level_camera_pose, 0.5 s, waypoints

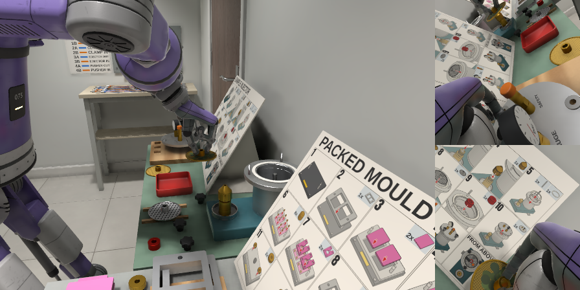R -41 283 689, 1 100 -2, 95 0 30, 4, tips 15 33 124, 16 59 126, 7 45 63, -10 43 56. L -110 367 1034, 11 99 2, -51 4 86, 5, tips 16 -33 107, 19 -62 109, 6 -44 63, -13 -55 121. Base. Camera 423, 0 37 93, 100 0 0
R490571422501600498595500530004t500500500i500500500m500500500r500500500 L472592508511599502449504586005t500500500i500500500m500500500r500500500 B500500500

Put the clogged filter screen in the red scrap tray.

R471587433500600498598500519000t501508498i501492498m500500501r500499500 L472591508511599502450503587000t504476485i504524482r499493503
